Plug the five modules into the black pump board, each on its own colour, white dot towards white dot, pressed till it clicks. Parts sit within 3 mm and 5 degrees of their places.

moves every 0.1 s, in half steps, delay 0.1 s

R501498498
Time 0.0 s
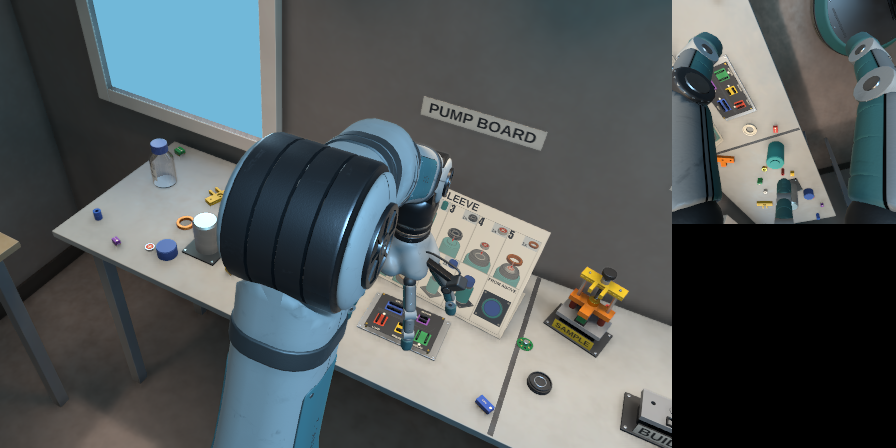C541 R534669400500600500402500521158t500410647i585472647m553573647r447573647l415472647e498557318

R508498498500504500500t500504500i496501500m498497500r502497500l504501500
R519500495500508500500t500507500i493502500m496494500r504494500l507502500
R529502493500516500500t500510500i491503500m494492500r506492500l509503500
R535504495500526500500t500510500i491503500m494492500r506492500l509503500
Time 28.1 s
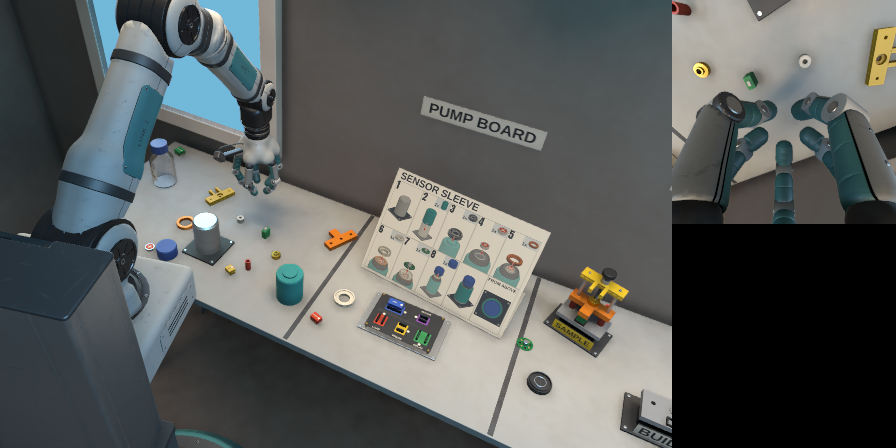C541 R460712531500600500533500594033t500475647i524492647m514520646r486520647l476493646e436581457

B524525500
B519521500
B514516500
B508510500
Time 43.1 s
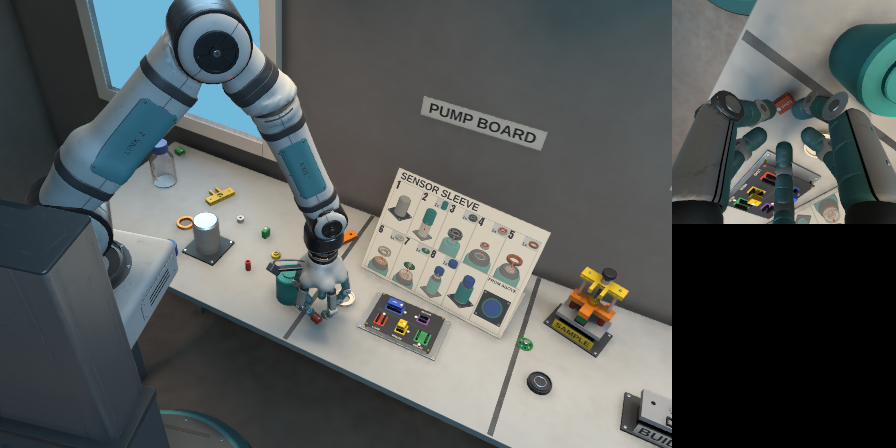C541 R504732445500600500571500570036t500474647i525492646m515521647r485521647l475492647e463577430

R497534498
R498524499
R498516499
R500508500
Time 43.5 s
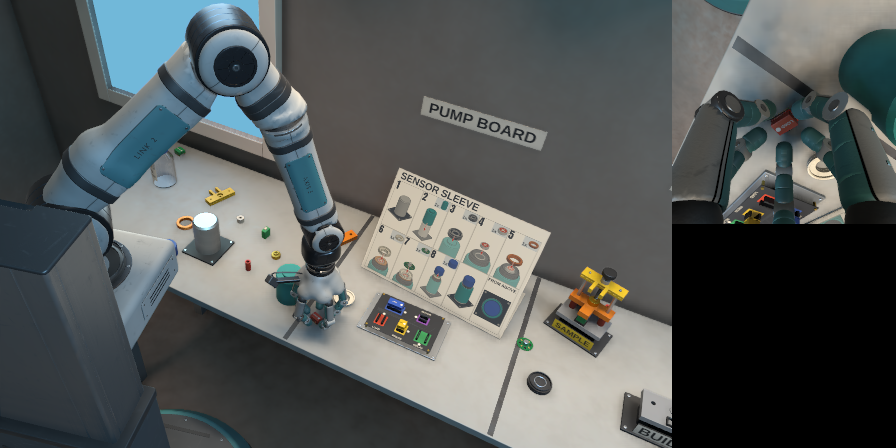C541 R504739445500600500571500570036t500474647i525492646m515521647r485521647l475492647e467582431

R498502499
hold
hold
R498498499500498500500t500502500i499500500m499498500r501498500l502501500
Rt500505500i496501500m497495500r503496500l505502500
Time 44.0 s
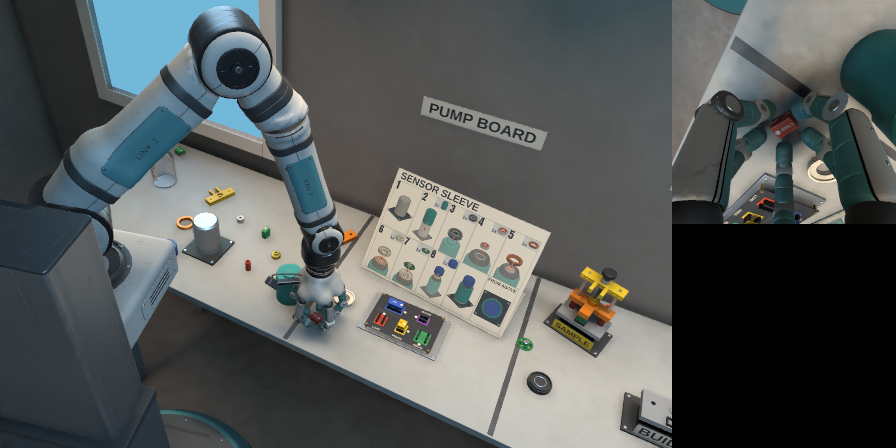C541 R504739445500600500571500570036t500474647i525492646m515521647r485521647l475492647e467582431

R500500500500498500500t500505500r503496500
Rt500505500i496502501m497495500r503495500l505502500
Rt500505500i496502500m496495500r503495500l506501500
Rt500505500i495502500m496495500r503495500l506501500
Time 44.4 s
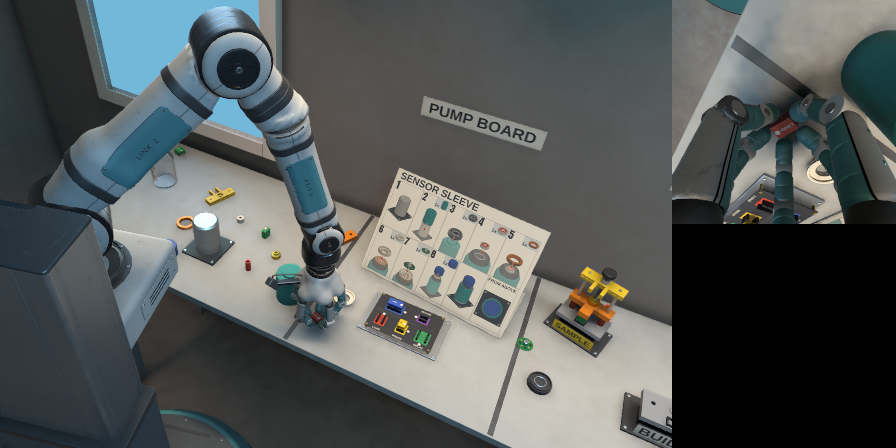C541 R504739445500600500570500571025t500480647i521493647m512516647r488517647l480494647e467582432

Rt500506500i494502500m496495500r504495500l506502500
R498498499t500506499i499500499m496495499r504495499l501500499
Rt500501499i497501498m498498498r501498499l503501498
Rt500510494i484505491m491487490r509488491l517505490
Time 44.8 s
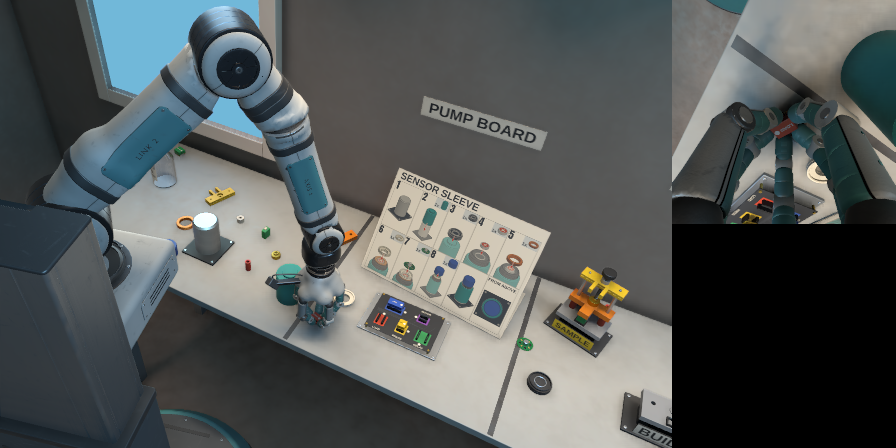C541 R504739445500600500570500571016t500485648i519494648m509513648r491513648l482494648e467582432

Rt500519488i472509482m484477481r516478481l529509481
Rt500525483i465511474m480471473r520472473l536511472
Rm481473475r518474476l535510473
Rt500524483m482473475r516474476
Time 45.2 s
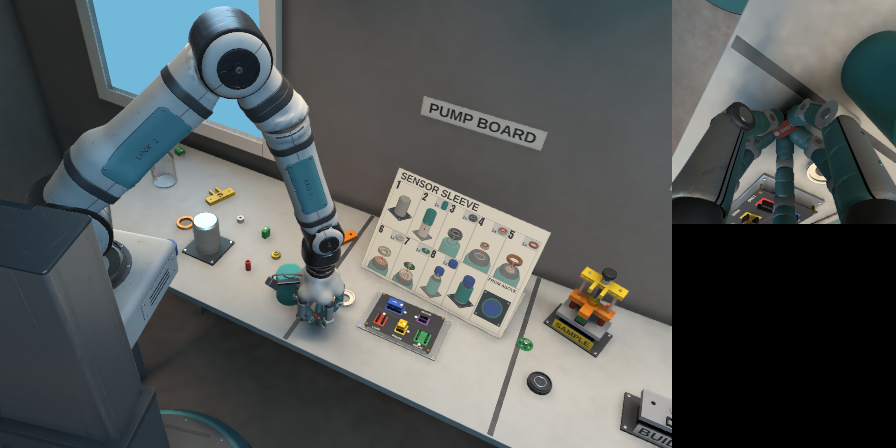C541 R504739445500600500570500571011t500486646i517495646m507511646r493511645l485496647e467582432

Ri466509475m483473476
Rl534509474
hold
R498490499
R498472499
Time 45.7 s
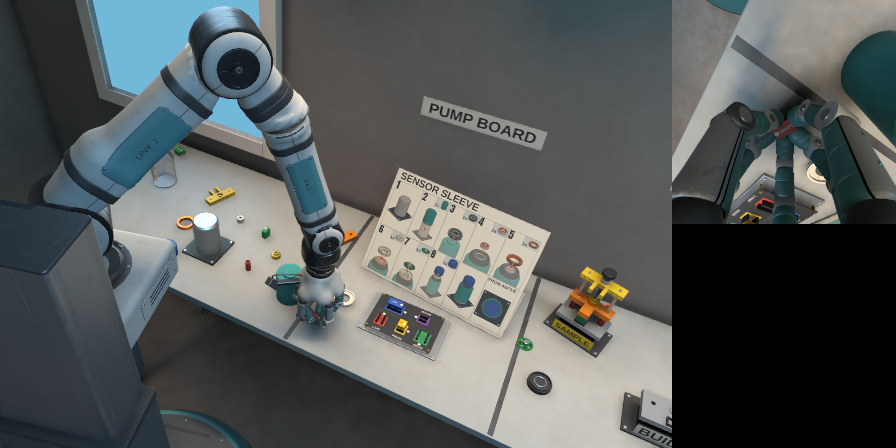C541 R504739445500600500570500571011t500486646i517496646m506511646r493511645l484496647e467582431

R498462499500494500500m484473476r515473477l535508473
R498460499500482500500
R500460500500470500500
R503462499500464500500
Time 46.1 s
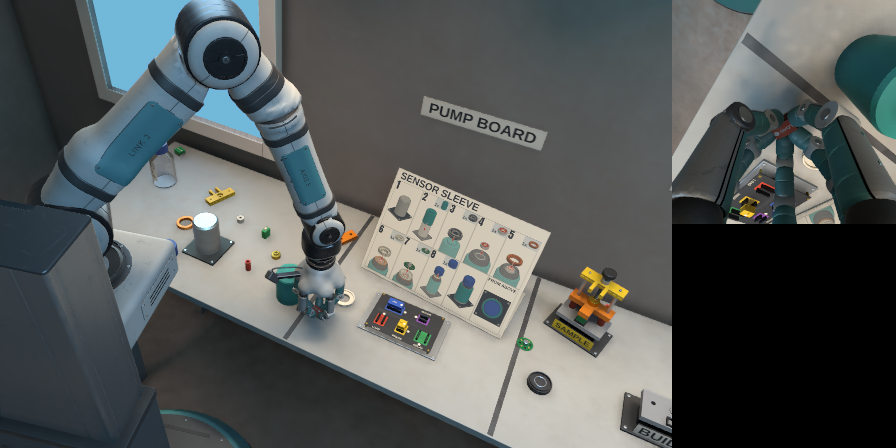C541 R504730445500600500560500580011t500486646i517496646m506511646r493511645l485496647e461576429

R505466498500464500500
R507468499500464500500i466508474m485472476
R509468500500462500500
R512468500499462502500
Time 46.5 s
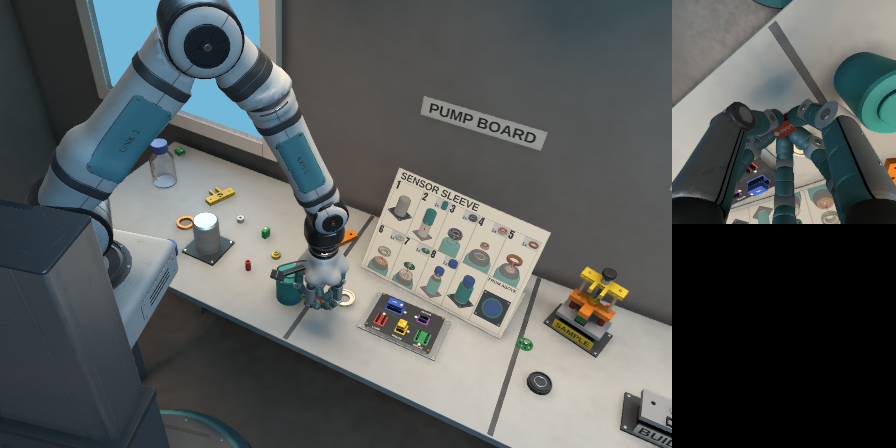C541 R505724445500600500539500592011t500486646i517495646m507511646r493511645l485496647e457572427

R516470500500462500500
R519474499500462500500m486473477r514473478l535508473
R522476498500464500500
R526478499500464500500
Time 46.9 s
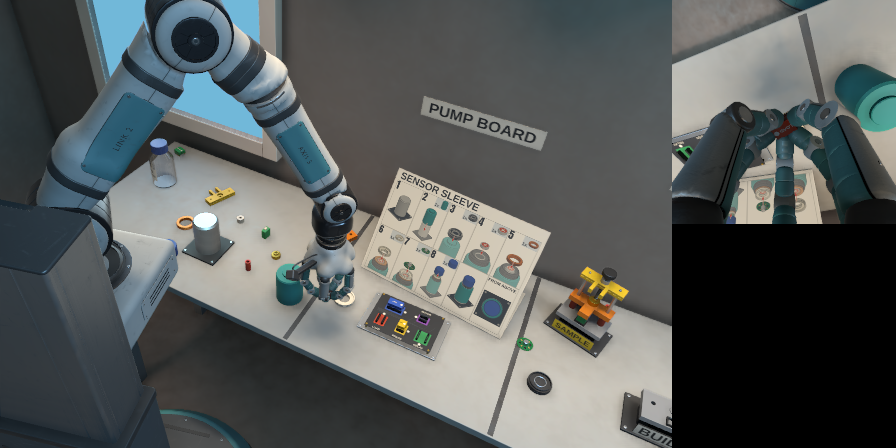C541 R509718445500600500510500599011t500486646i517495646m507511646r493511645l485496647e455570426

R526482499500462500500
R528486500500462500500
R531488499500464500500
R531490499500464500500t500525483i465508474m487473478r513473478
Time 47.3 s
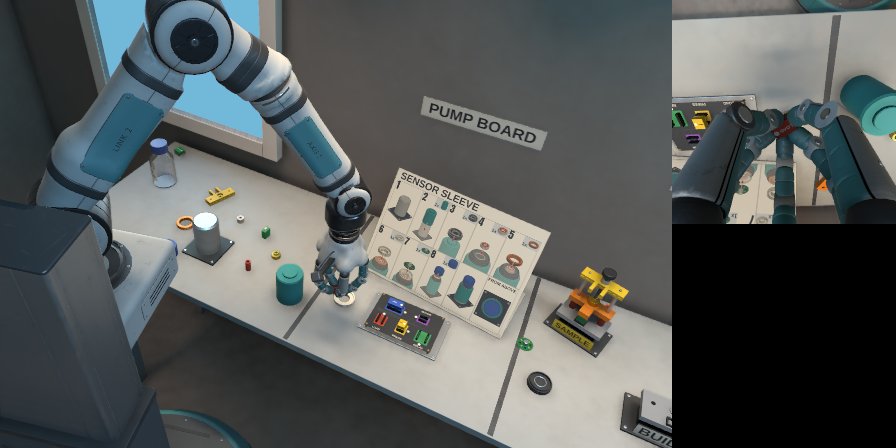C541 R515714445500600500481500598011t500486646i517495646m507511646r493511645l485496647e457571425

R531492499500462500500
R531496499500462500500
R531498497501462498500
R531498497501464498500
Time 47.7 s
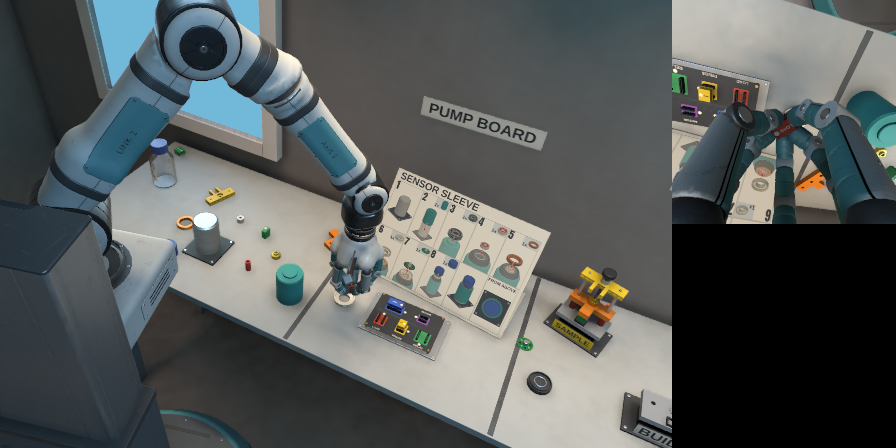C541 R523713445499600500454500589011t500486646i517495646m507511646r493511645l485496647e460574425

R531498499500464500500t500525482i466508474r512473478
R532500500498462499500
R532500500499462497500m488473479r511473479l535507473
R531502499501464498500
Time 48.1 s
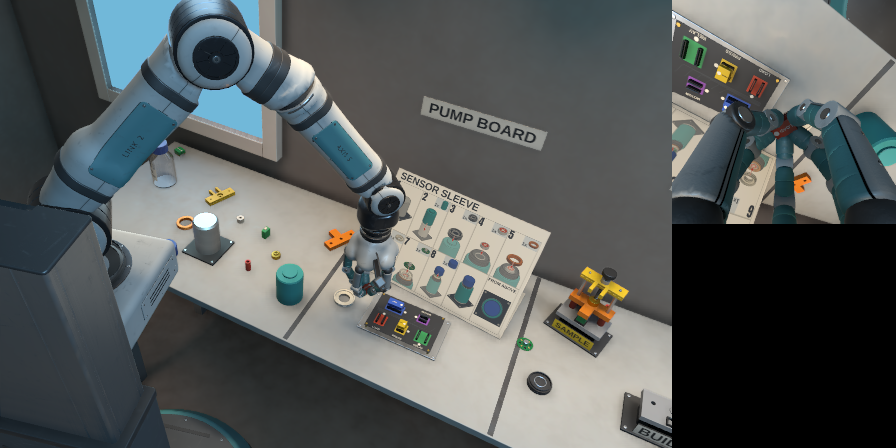C541 R530713445500600500430500572011t500486646i517495646m507511646r493511645l485495647e464577425

R529502498500464500500
R526504499500466500500
R523506499500474500500
R516508500500482500500
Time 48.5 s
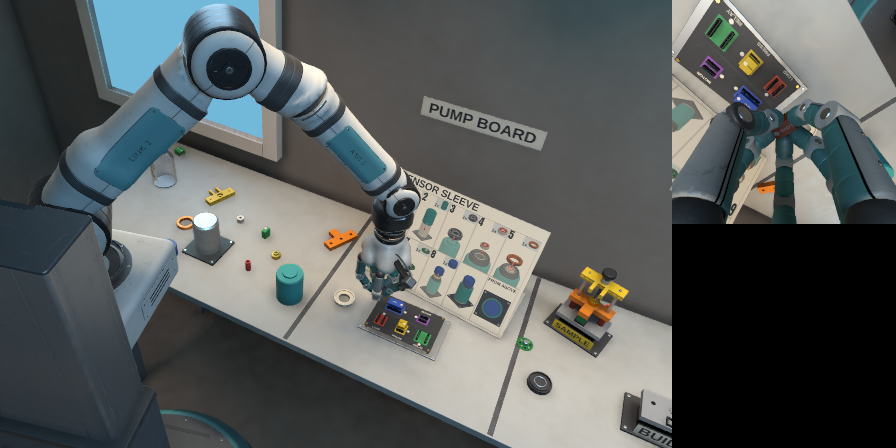C541 R537714445500600500414500551011t500486646i517495646m507511646r493510645l485495647e468581426

R508506498501488498500i465507474m489473480
R501502498
R498500499
Rr510474480
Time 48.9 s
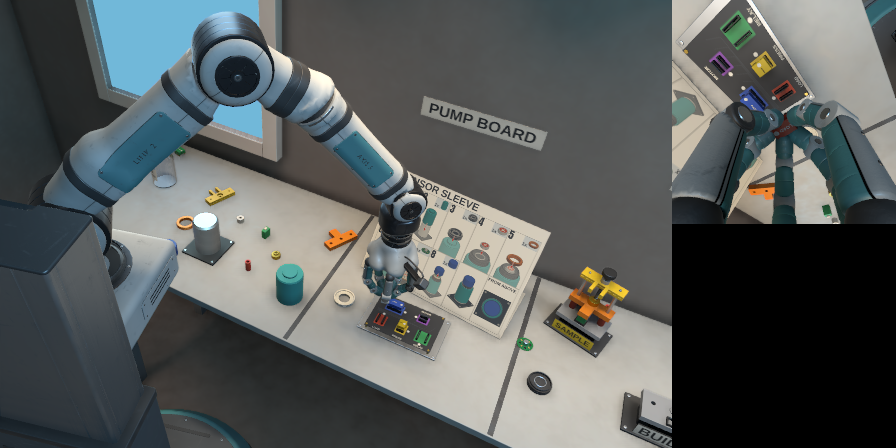C541 R539716445500600500410500545011t500485646i517495646m507510646r493510645l485495647e469582426

hold
R497504501498500499500
R497516501498500496500
R497534501497500494500m490474480
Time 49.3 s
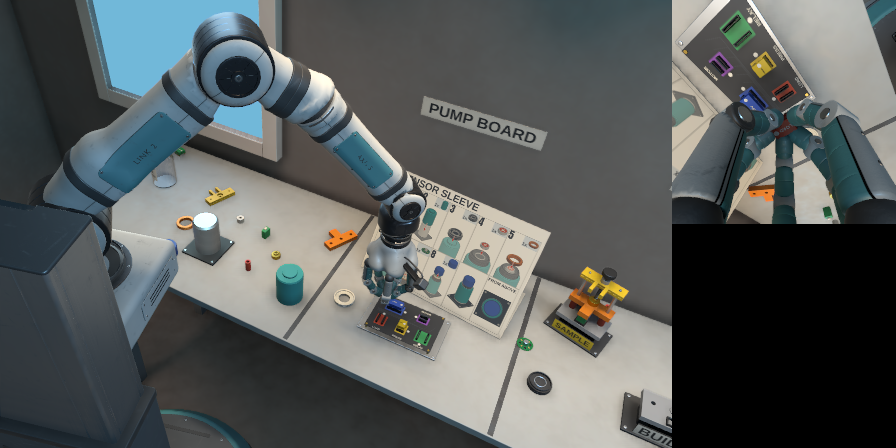C541 R539718445501600499411501545011t500485646i517495646m507510646r493510645l485495647e469582426

R496550500497500494500
R496554500497500494500
R497550501
R497540501
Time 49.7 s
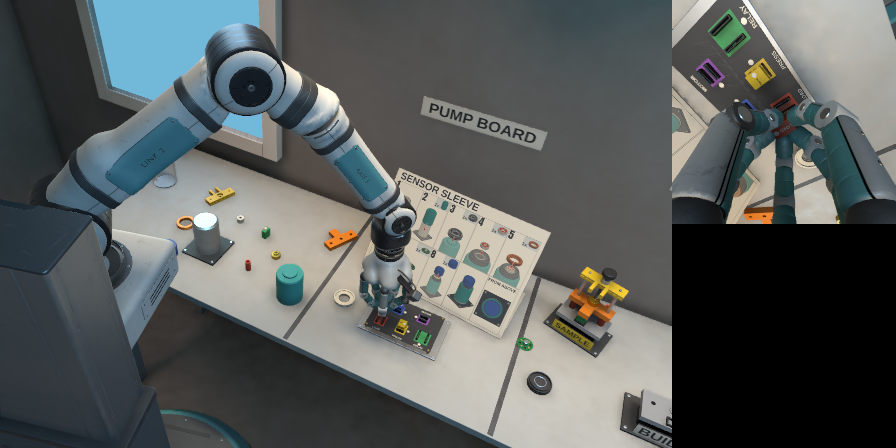C541 R539729445505600497411506545011t500485646i517495646m507510646r493510645l485495647e473588429

R498526499t500526481m491474481r509474481
R498516499
R498510499
R498506499
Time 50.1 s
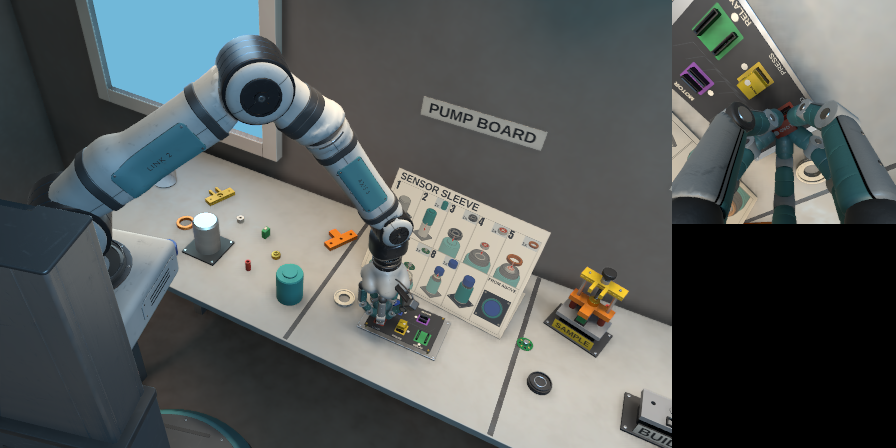C541 R538734446505600497411506544011t500486646i517495646m507511646r493510646l485495647e475591429

R498506499
R498510499
R498516499
R498520499m492474482r508474481l536507472
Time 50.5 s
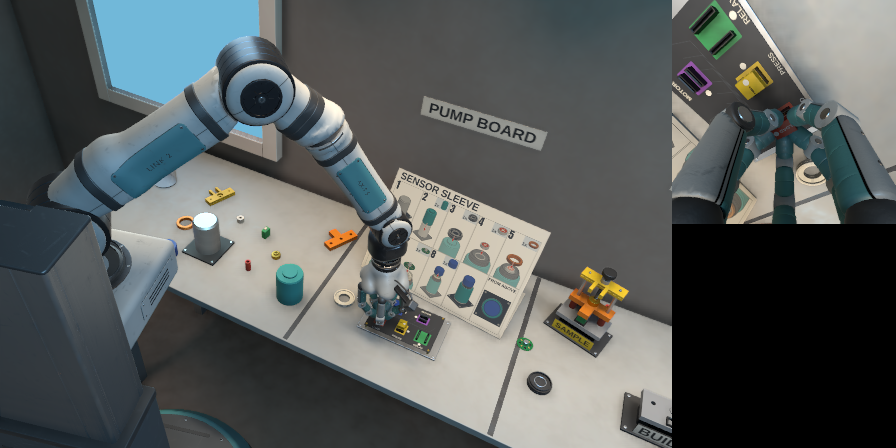C541 R538735446505600497411506544011t500486646i517495646m507510646r493510645l485495647e476591430

R497524498
R496526500t500524483i467510474m481473474r518474475l534511473
hold
hold
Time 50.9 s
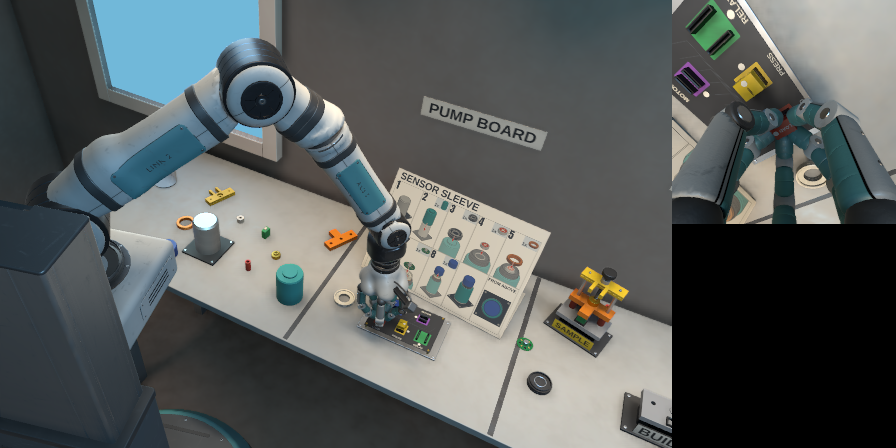C541 R538735446506600497411506544010t500485646i517495646m507510645r494510645l484495646e476592430

R498512499t500513493i482506490m490486490r510486490l519506489
R498502499t500499500i500500501m500499500r500499500l501500500
Ri500499500m501500500r499500500l500499500
R497502501t500499500i500499500l500499500
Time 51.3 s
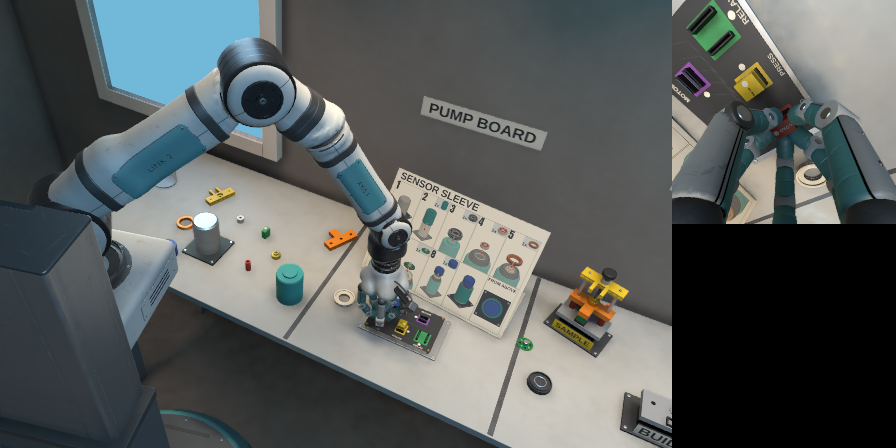C541 R538735446505600497411506544014t500483647i519494647m508512646r493512646l483494647e476592430

Ri500500499m500500499r499500499l500500499
R498502499t500500499i500500499m500500499l500500499
Rt500496499i504499499m503504499r496504499l496499499
Rt500492499i506498499m506508500r493508500l493498499
Ri507498500m507509501r492509501
R498494499t500498501i502499501m504504502r496504502l497499501
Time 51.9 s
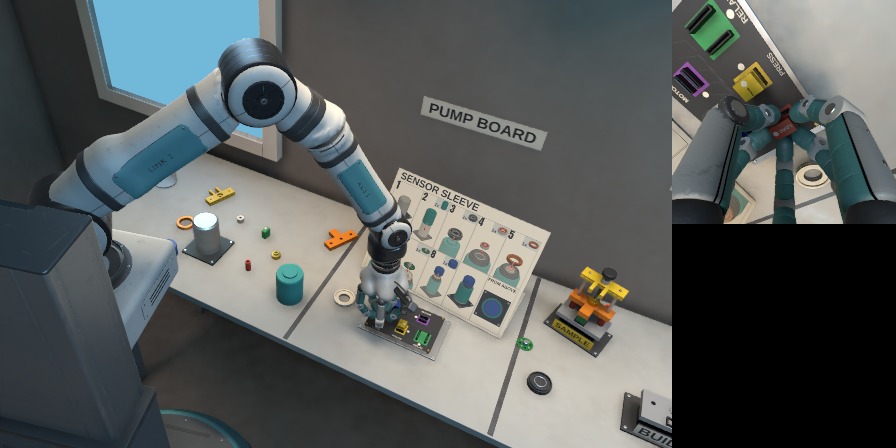C541 R538736446505600497411506544026t500477646i523493646m511516645r489516645l480493645e476592430

R498480499t500498501i503499501m503504502r497504502l494498502
R497462501t500496501i504499501m503504501r497504501l492497502
R495436502501498498500i503499500l495498500
R491414504501494498500t500497500i501500500l498499500
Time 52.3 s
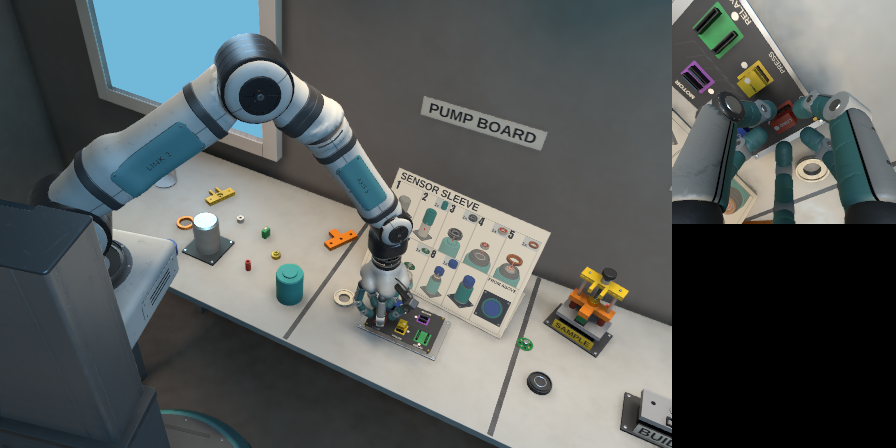C541 R538730446505600497411506544038t500473647i527491647m516522647r484522647l473491647e472586429

R484402512503490499500
R476400523504486498500
R459408536505484496500
R447420548505484496500
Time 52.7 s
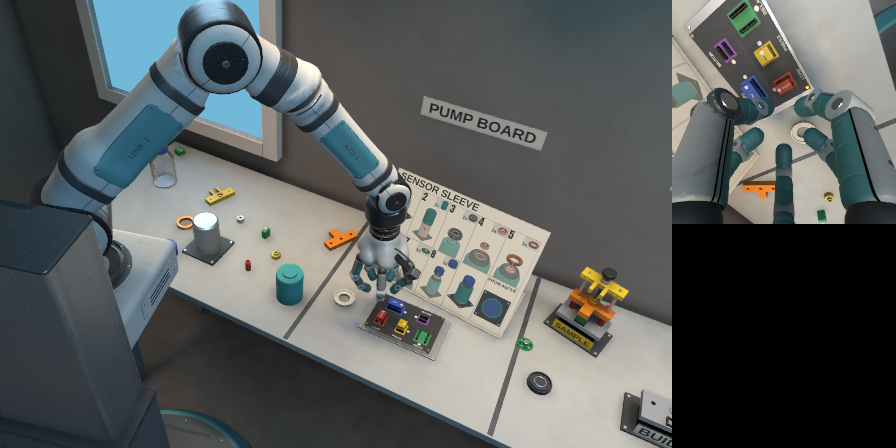C541 R534709450508600500407507537042t500471647i528491647m517523647r483523647l472491647e458573427

R436438560502482497500
R427456569502482497500
R422474573505484496500
R421488575505484496500
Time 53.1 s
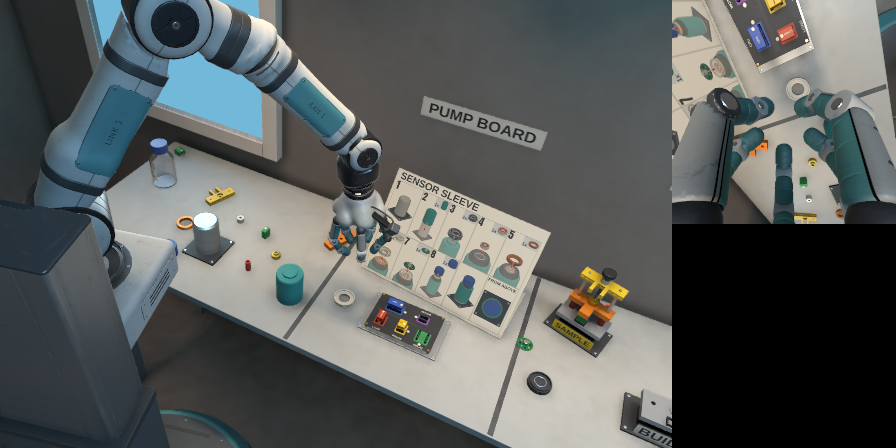C541 R520697464511599503404510524042t500471647i528491647m517523647r483523647l472491647e444565429

R421496575505482496500
R421498575505482496500
R421498575505482496500
R421498575503482495500
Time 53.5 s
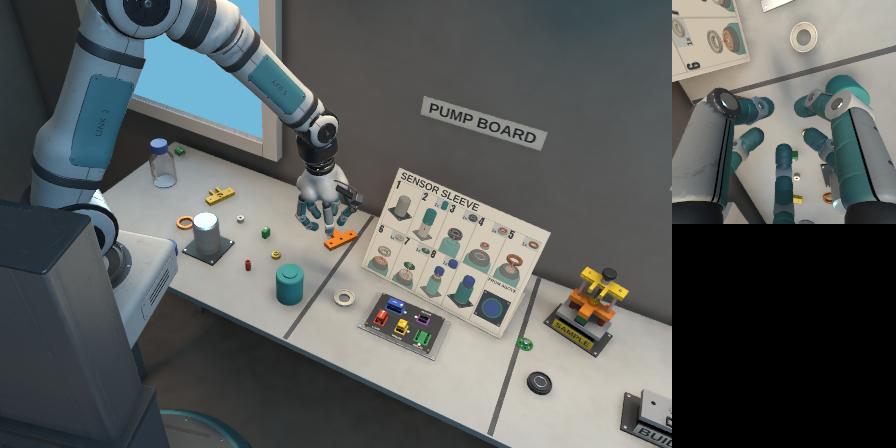C541 R502696481515599508402514511042t500471647i528491647m517523647r483523647l472491647e435562432

R421500575503484495500
R420500577503484495500
R420498577505482496500
R419498574505482496500
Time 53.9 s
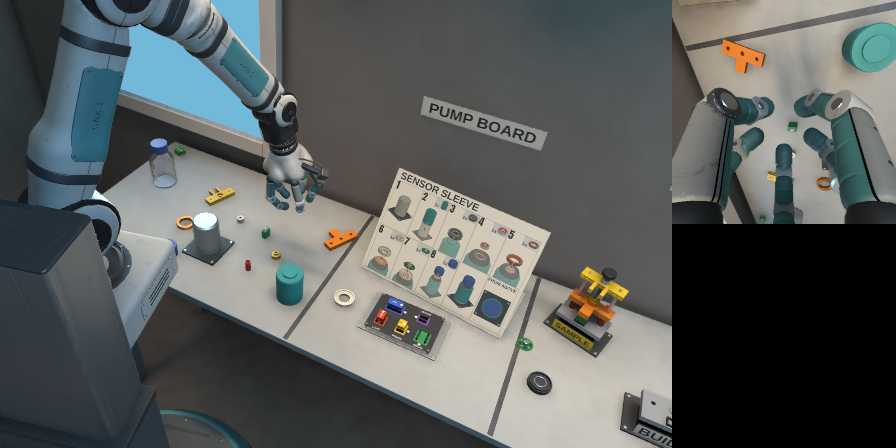C541 R484696498518598512402518499042t500471647i528491647m517523647r483523647l472491647e428561437

R422500573503484495500
R422500573503484495500
R421500575503482495500
R421498575504482493500
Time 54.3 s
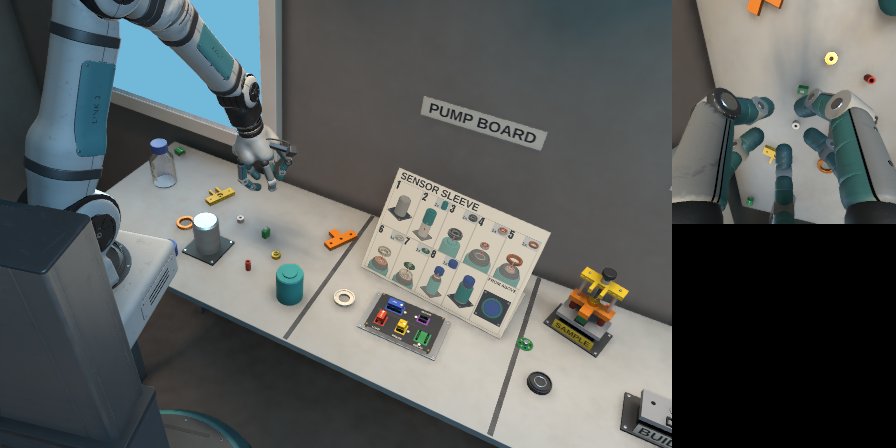C541 R466696515521597516404523487042t500471647i528491647m517523647r483523647l472491647e422562443

R421498575502484492500
R422498573501484494500
R424498574503482495500
R424498574504482493500
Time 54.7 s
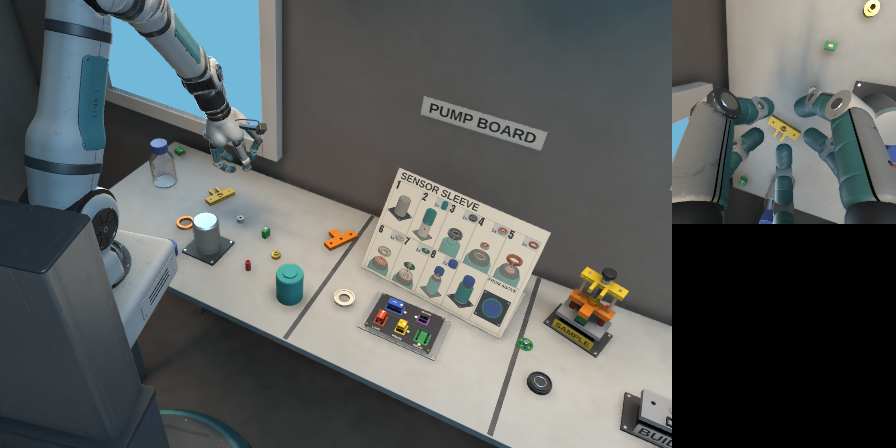C541 R449696532524595520408529474042t500471647i528491647m517523647r483523647l472491647e416565451

R422500573502484492500
R421498575502484492500
R423498576501484494500
R424498574501484494500
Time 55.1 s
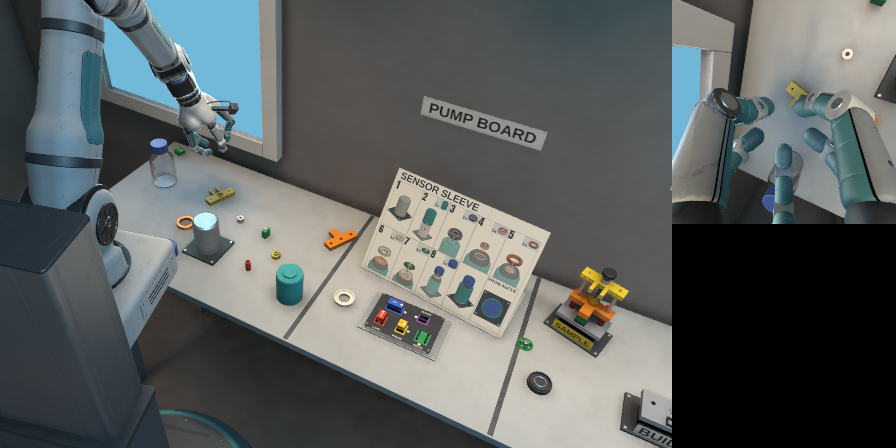C541 R431696549527593524414535463042t500471647i528491647m517523647r483523647l472491647e408570460

R422500573502484492500
R422498573502484492500
R424500574500484491500
R424502574500484491500
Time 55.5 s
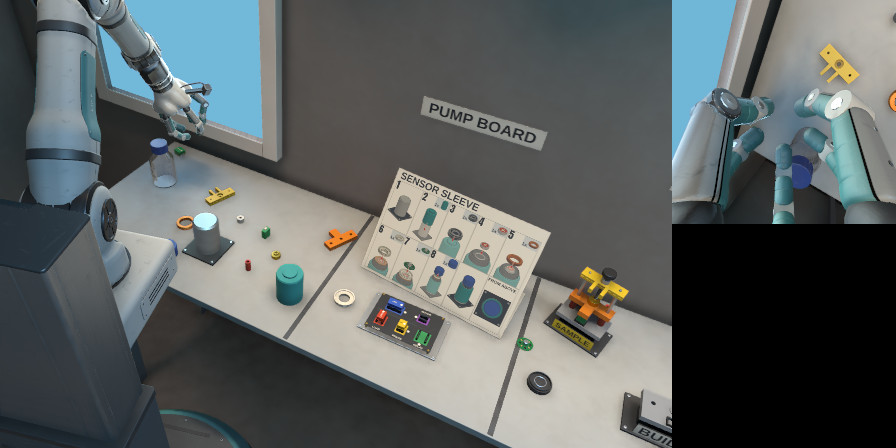C541 R413696567530591528421540453042t500471647i528491647m517523647r483523647l472491647e400578469

R424510574502484492500
R427520572502484492500
R432538567500484491500
R437556559500484491500
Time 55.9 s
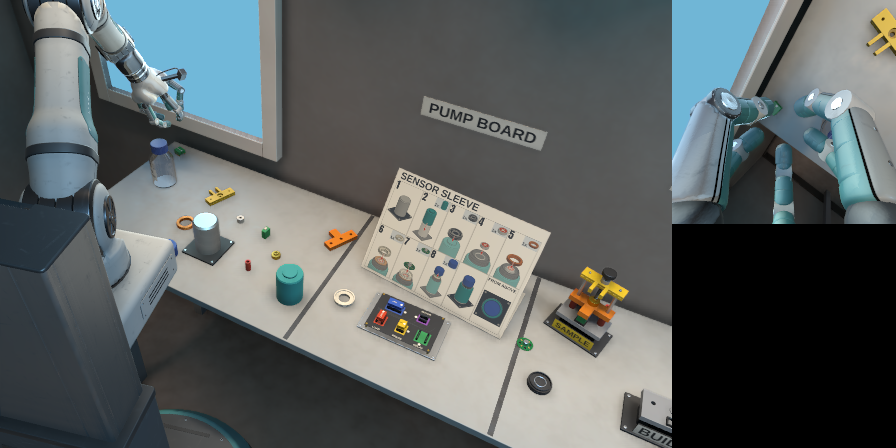C541 R396700583533589531430545444042t500471647i528491647m517523647r483523647l472491647e391592480

R453570542502486492500
R471574527503490495500
R489562512502494497500
R498542503501496498500
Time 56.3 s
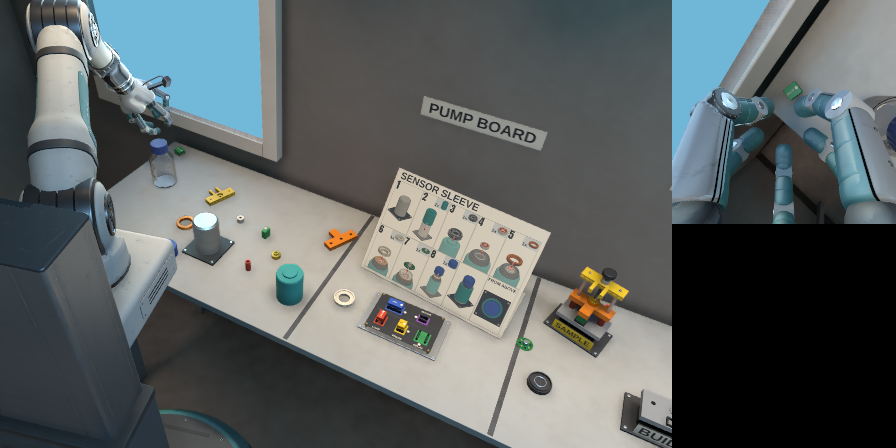C541 R387716592535587534438549438042t500471647i528491647m517523647r483523647l472491647e386606487

R501520498
hold
hold
hold
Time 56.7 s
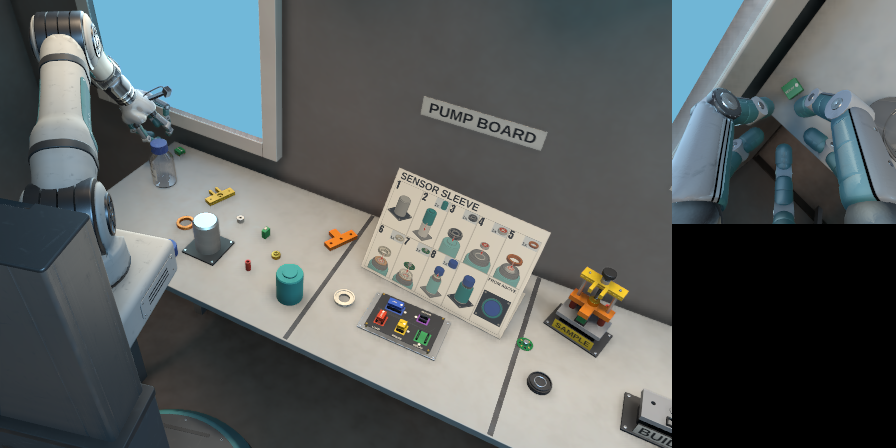C541 R387720592535587535439550438042t500471647i528491647m517523647r483523647l472491647e386608488

hold
hold
R502496497
hold
R504496498
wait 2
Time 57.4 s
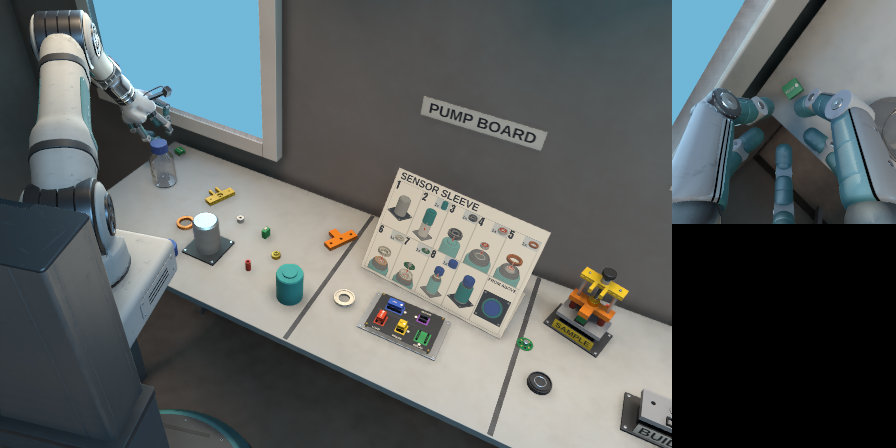C541 R387720592535587535439550438042t500471647i528491647m517523647r483523647l472491647e386608488

hold
Rt500509501m497496500r503496500
Rt500514498
Rt500522490m498497500
Rt500525483
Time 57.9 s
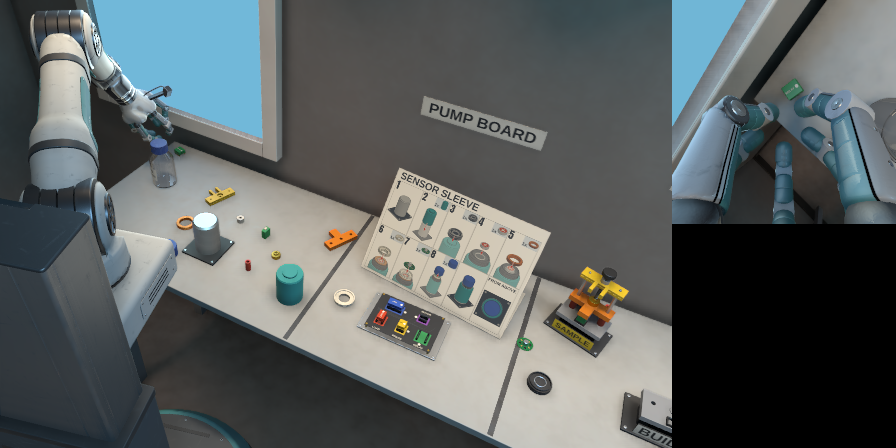C541 R387720592535587535439550438027t500485644i528491647m515520647r485520647l472491647e386608488

Rt500522484
Rt500517486
Rt500514488
Rt500513488
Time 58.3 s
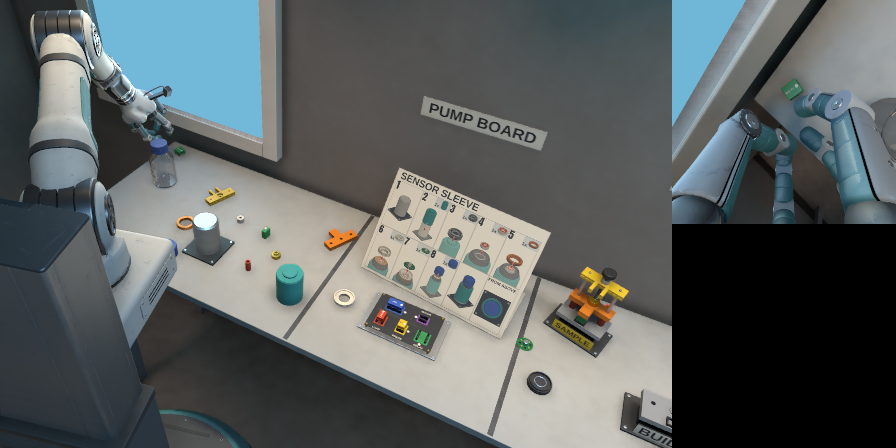C541 R387720592535587535439550438024t500511625i528491647m514520647r486519647l472491647e386608488

Rt500513484
Rt500513480
Rt500509487
Rt500504491
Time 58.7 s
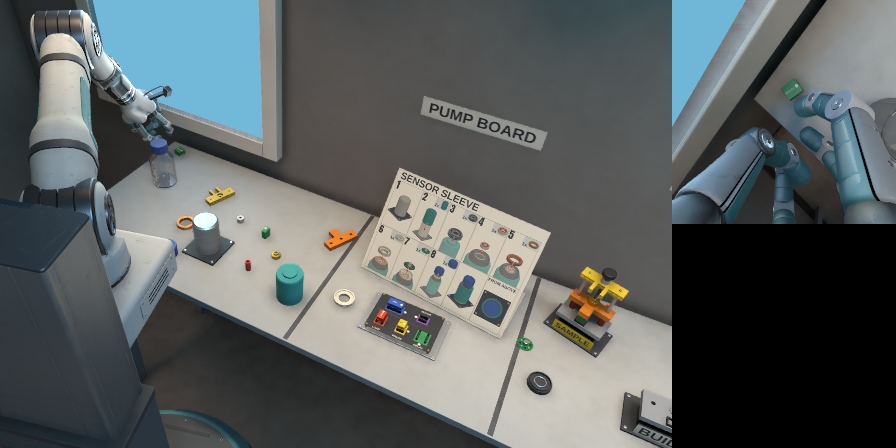C541 R387720592535587535439550438035t500527605i528491647m514520647r486519647l472491647e386608488

Rt500501495m496495501r504495501
Rt500500496m494491497r507491496
Rm492489494r508489494
Rt500500499m492489493r508489493
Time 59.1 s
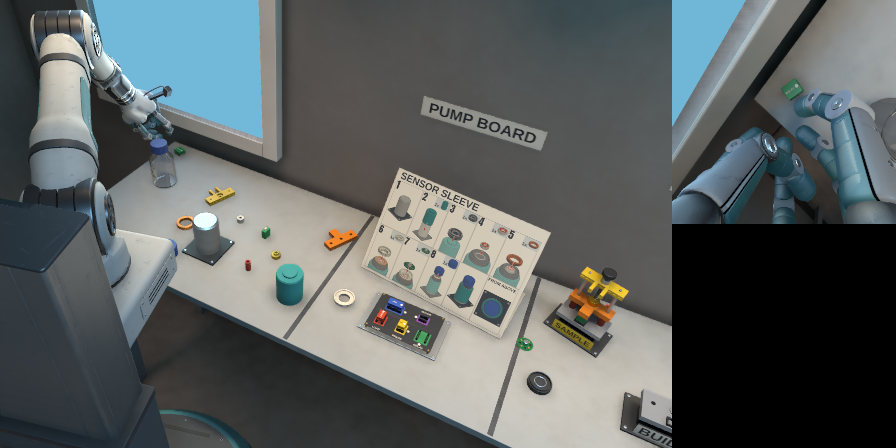C541 R387720592535587535439550438023t500527599i528491647m509513645r491512644l472491647e386608488

Rm492490492r507490492
Rt500500501m493490492r507490492
Rm492491492r508491492
Rm491492491r509492491
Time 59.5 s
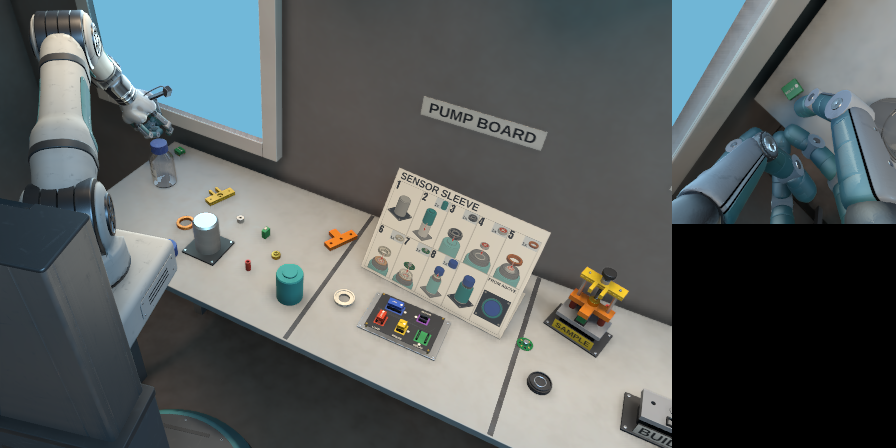C541 R387720592535587535439550438011t500528600i528491647m506502638r494501637l472491647e386608488

Rm490493491r510493491
Rm490494491r510494491
Rm489494491r511495491
Rm489495491r511495491
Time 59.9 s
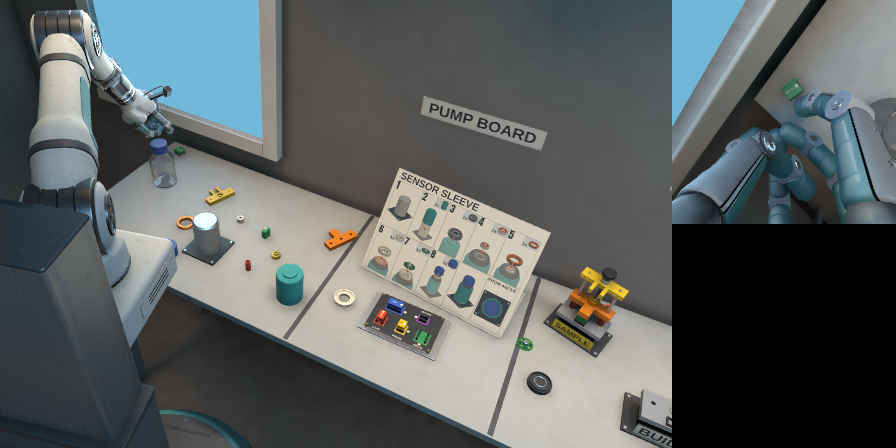C541 R387720592535587535439550438011t500527600i528491647m506496634r495496633l472491647e386608488

hold
Rt500500499m489498496r511497495
Rm488496492r512497492
Rr512496492
Rt500500501r512496491
Rm487496491
Rr512497491
hold
Rm487497491
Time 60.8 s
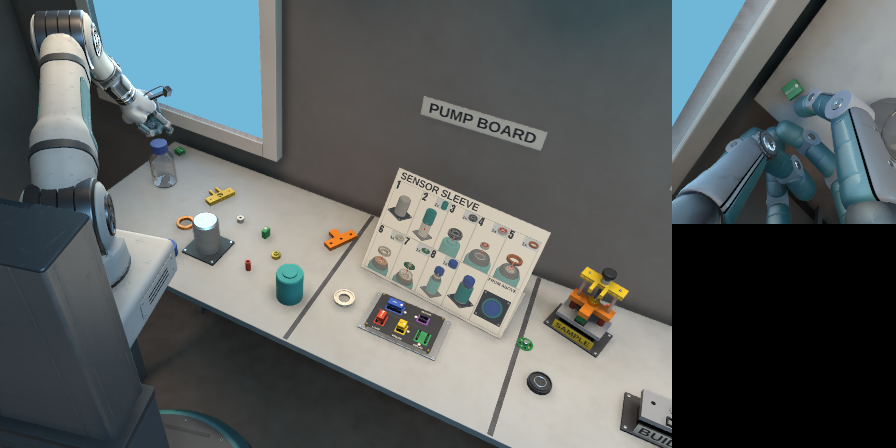C541 R387720592535587535439550438015t500528600i528491647m505493632r495492631l472491647e386608488

Rm487497491
hold
Rt500500499
hold
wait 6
